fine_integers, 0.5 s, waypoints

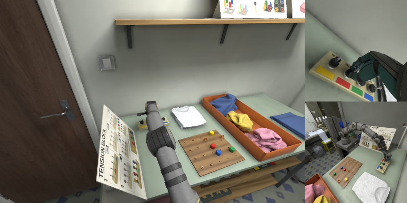R 702 -27 863, 0 0 -100, 98 -22 0, 8, tips 13 28 104, 20 48 106, 5 49 105. Base. Camera 26 135 1482, 80 -22 -56, -27 -96 0
70161,-2699,86319,24492,19667,-28,791,1277,2758,10418,2026,4753,10558,533,4865,10513,0,0,0

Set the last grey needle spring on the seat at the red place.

69789,-3182,89507,24334,19853,-47,1932,1267,2084,10441,1992,5527,10572,533,5568,10526,0,0,0
